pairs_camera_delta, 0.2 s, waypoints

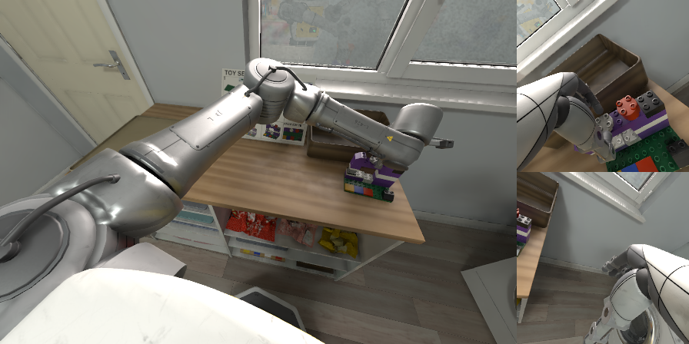R 594 111 281, 1 67 74, 63 -58 52, 104, tips 9 -10 133, 25 112 135, 7 113 135, -11 113 131. L 409 -42 602, 5 68 74, -29 71 -64, 19, tips 16 -26 122, 17 -75 124, 7 -47 78, -11 -44 69. Base. Head 24 48. Camera 533, 0 -67 -74

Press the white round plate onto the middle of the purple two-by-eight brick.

R: rotation rx=+0.0 ry=+0.1 rz=-0.1 thumb thumb_x=+0 thumb_y=+0 thumb_z=+0 | L: position x=+0 y=-7 z=-8 grip=-1 thumb thumb_x=+0 thumb_y=+0 thumb_z=+0 index index_x=+0 index_y=+1 index_z=+0 middle middle_x=+0 middle_y=+0 middle_z=+2 ring ring_x=+0 ring_y=+0 ring_z=+2 | base forward=+0 left=+0 turn_left=+0.0
